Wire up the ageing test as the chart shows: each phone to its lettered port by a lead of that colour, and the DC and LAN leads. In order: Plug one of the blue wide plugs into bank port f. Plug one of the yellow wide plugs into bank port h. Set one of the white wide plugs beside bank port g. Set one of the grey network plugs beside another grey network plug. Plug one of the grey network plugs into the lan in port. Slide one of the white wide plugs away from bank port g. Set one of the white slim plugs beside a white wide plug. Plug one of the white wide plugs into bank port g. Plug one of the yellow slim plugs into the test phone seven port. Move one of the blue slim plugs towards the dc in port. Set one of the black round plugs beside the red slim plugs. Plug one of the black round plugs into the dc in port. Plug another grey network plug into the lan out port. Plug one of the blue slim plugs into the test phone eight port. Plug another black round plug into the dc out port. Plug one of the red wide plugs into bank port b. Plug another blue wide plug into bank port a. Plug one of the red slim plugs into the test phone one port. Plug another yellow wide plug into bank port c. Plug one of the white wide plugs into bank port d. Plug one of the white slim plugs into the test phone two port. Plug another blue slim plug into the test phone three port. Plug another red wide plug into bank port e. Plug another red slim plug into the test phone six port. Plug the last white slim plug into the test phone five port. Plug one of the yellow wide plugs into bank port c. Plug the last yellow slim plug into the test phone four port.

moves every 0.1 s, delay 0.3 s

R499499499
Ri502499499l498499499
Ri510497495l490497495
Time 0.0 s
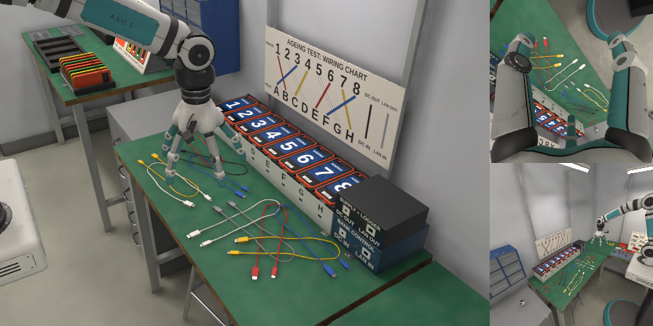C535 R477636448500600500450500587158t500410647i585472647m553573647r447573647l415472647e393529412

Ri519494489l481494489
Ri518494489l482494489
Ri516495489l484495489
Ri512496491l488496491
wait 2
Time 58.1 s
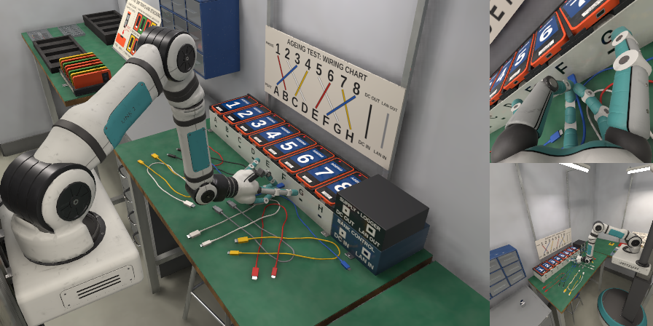C535 R522704514580535550471594481001t500494644i590470644m508506645r493506645l401468640e462582465

R498498498498500503500t500498500m500505500r499501500l497499497
R497496498497500504500t500495500m502507500r497502499l496499496
R496493497495500507500t500498500m501504500r499500500l496499496
R494489495493500512500t500495500m503506500r497503500
R493486494492500514500t500498500m502503500r499502500
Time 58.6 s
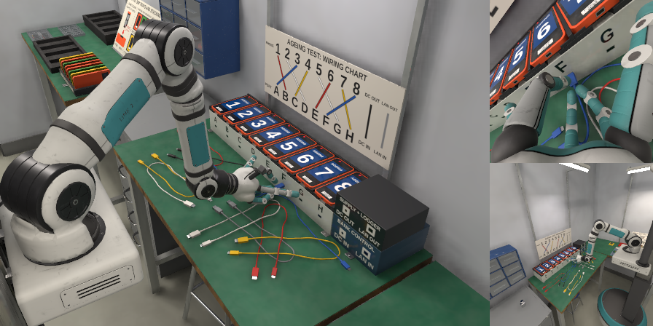C535 R521703513577541548465591478016t500485647i613463629m509514647r491514647l391465633e461578464

R494488495493500512500t500496500m502501500r497503500
R496492496495500509500m501499500
R498496498
R499497499499500501500
Rm500499500
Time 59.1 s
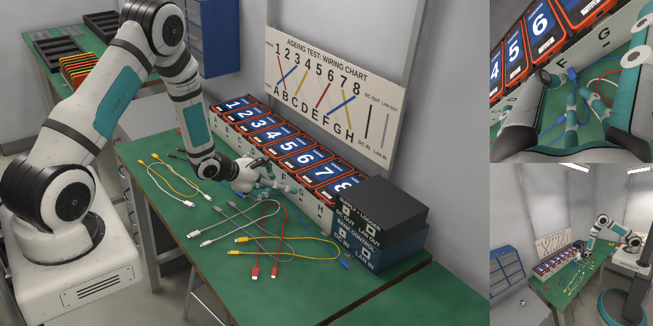C535 R518699512568559543450581469025t500481647i613463629m512520647r489516647l387464629e458565457

hold
hold
R499497498
R499494497
R498493497
R498493498
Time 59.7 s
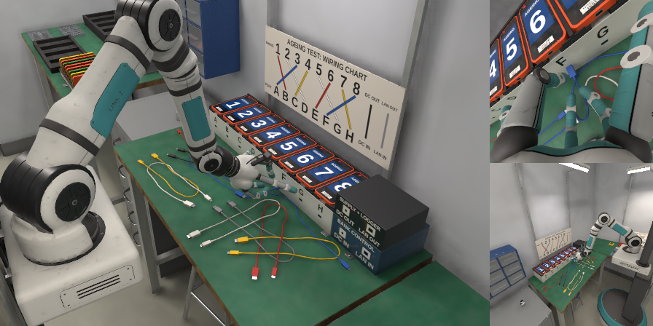C535 R517698511565564541446577466028t500478647i613463629m513518647r487517647l387464629e457562455

hold
hold
hold
hold
hold
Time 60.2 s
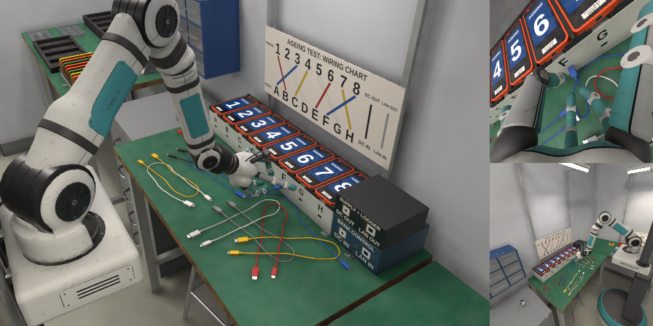C535 R516696511565564541446577466028t500478647i613463629m513518647r487517647l387464629e456560454

B500506500
B500517500
B500529500
B500539499
B500548499
B500553500
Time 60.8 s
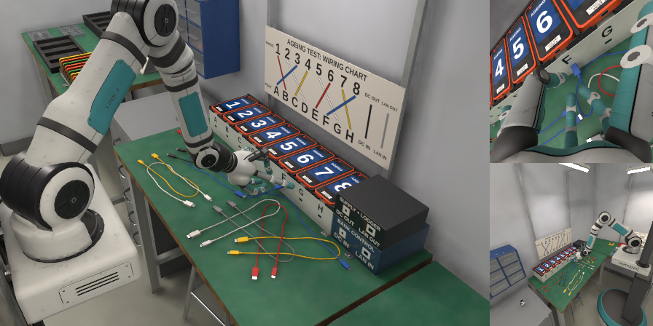C535 R514696514565564541446577466028t500478647i613463629m513518647r487517647l387464629e455560457

B499556500
B499556499
B500553499
B500547500
B500540500
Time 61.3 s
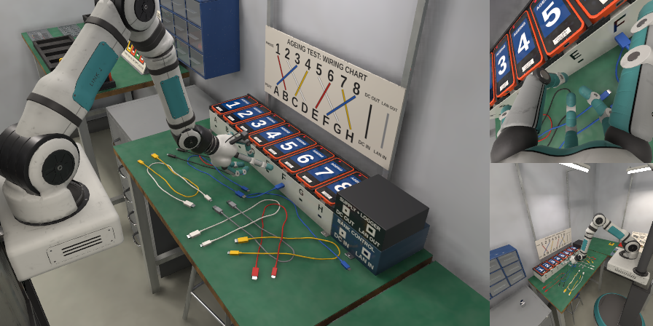C535 R500696538565564541446577466028t500478647i613463629m513518647r487517647l387464629e441560479

B500530500
B500519500
hold
hold
B500500500
